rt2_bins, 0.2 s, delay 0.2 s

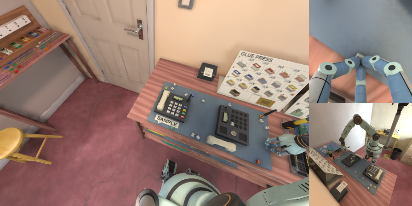R 367 -343 835, 0 0 -100, 99 16 0, 6, tips 0 -10 147, 10 6 147, -9 6 147. Base. Camera 33 235 1508, 44 18 -88, 38 -92 0

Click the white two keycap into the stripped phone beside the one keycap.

0 128 130 138 128 128 123 255 128 128 128 128 128 128 128 128 128 128 128 128
